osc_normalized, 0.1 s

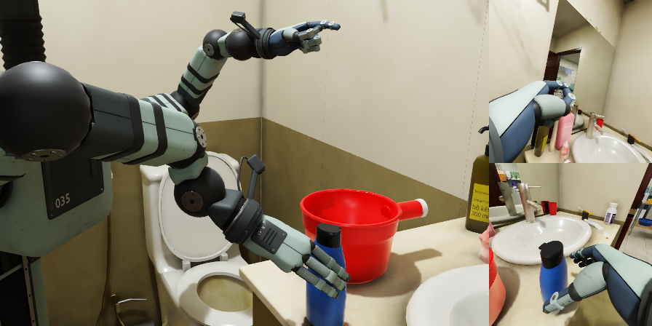R 543 3 105, 38 60 -70, 84 -54 0, 81, tips 13 -9 104, 18 87 105, 3 88 105, -10 88 102. L 450 339 394, 64 -72 -26, -74 -51 -43, 0, tips 28 -66 79, 25 -92 102, 4 -34 54, -8 -31 49. Camera 673 -631 451, -34 89 -29, 93 36 0

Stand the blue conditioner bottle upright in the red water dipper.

[0.020, 0.028, -0.039, 0.000, 0.000, 0.000, -0.62, 0.000, 0.021, -0.001, 0.000, -0.023, 0.000, 0.000, -0.023, 0.000, 0.000, -0.021, 0.000, 0.000, 0.000, 0.000, 0.000, 0.000, 0.000, 1.00, 0.000, 0.000, 0.000, 0.000, 0.000, 0.000, 0.000, 0.000, 0.000, 0.000, 0.000, 0.000]
